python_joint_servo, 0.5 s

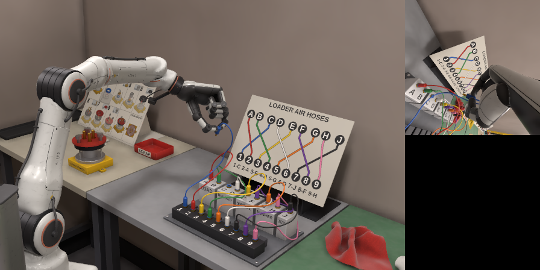R joints 15 16 86 -78 69 12, 619 -360 287, -34 -59 -73, 81 -58 9, 0, tips 25 53 154, 26 79 156, 9 64 89, -14 61 79, -31 59 72. Torso joints 467. Base. Camera -938 -658 890, 91 21 -36, 23 -97 2
arm.servo_j([0.264, 0.281, 1.494, -1.370, 1.198, 0.214])
arm.gripper.move(0.000)
arm.move_thumb(0.025, 0.053, 0.154)
arm.move_index(0.026, 0.079, 0.156)
arm.move_middle(0.009, 0.064, 0.089)
arm.move_ring(-0.014, 0.061, 0.079)
arm.move_little(-0.031, 0.059, 0.072)
torso.move(0.467)
base.move(0.000, 0.000, 0.000)

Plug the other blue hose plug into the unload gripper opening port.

arm.servo_j([0.274, 0.406, 1.681, -1.769, 1.154, 0.393])
arm.move_thumb(0.029, 0.076, 0.140)
arm.move_index(0.031, 0.057, 0.141)
arm.move_ring(-0.015, 0.061, 0.079)
arm.move_little(-0.030, 0.059, 0.072)
